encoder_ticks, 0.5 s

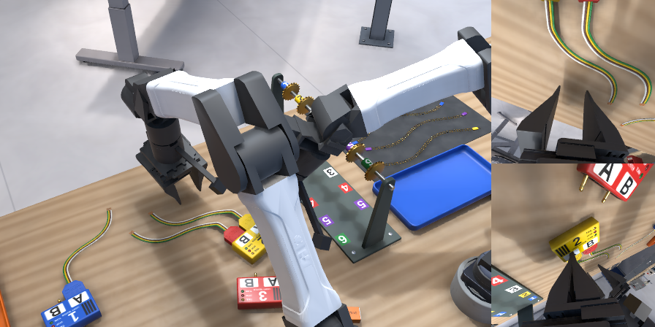R joints 63 46 64 39 101 61, 318 207 31, 40 35 -85, -5 93 36, 0. L joints 1 35 80 56 83 3, 472 267 24, 15 -13 -98, -1 99 -13, 44. Camera -133 586 757, 57 -43 -70, -61 -79 -1
2760,2573,2781,2491,3200,2743,0,2062,2445,2960,2684,2989,2084,44

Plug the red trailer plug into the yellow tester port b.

2760,2573,2781,2490,3200,2743,0,2098,2445,2943,2684,3010,2084,44
